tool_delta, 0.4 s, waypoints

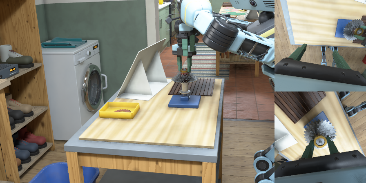R 213 447 1734, 1 100 0, 79 -1 -61, 42. L 206 311 1513, 1 100 0, 42 0 91, 89. Base. Camera 640, -2 30 95, 100 5 0

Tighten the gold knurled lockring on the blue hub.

R499499500500499563490 L500500500500500500500 B500500500
